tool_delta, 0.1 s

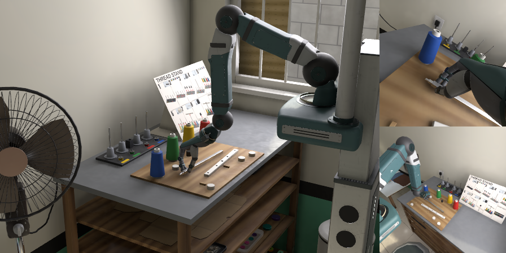R -9 815 1797, -14 97 -18, -80 0 60, 8, tips 14 36 125, 24 59 126, 6 60 125. Base. Camera 846, 0 34 94, 100 0 0

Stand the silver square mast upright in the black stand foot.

R502500477500500501492t501507498i499495499m500498500 B500500500
